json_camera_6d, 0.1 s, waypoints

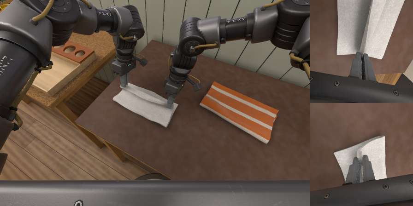R 64 6 612, -16 77 61, -46 49 -74, 8. L -143 -90 676, -14 74 65, -47 53 -71, 4. Base. Head 0 56. Camera 564, 0 -56 -83
{"right": {"position": [0.064, 0.006, 0.612], "rotation": [0.873, 0.403, -0.274, -0.459, 0.491, -0.740], "gripper": 0.008}, "left": {"position": [-0.143, -0.090, 0.676], "rotation": [0.874, 0.404, -0.270, -0.465, 0.534, -0.706], "gripper": 0.004}, "base": [0.000, 0.000, 0.000], "head": [-0.001, 0.979]}

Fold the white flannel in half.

{"right": {"position": [0.069, 0.006, 0.628], "rotation": [0.872, 0.408, -0.269, -0.454, 0.472, -0.756], "gripper": 0.005}, "left": {"position": [-0.139, -0.090, 0.693], "rotation": [0.874, 0.403, -0.271, -0.463, 0.523, -0.716], "gripper": 0.000}, "base": [0.000, 0.000, 0.000], "head": [-0.001, 0.978]}
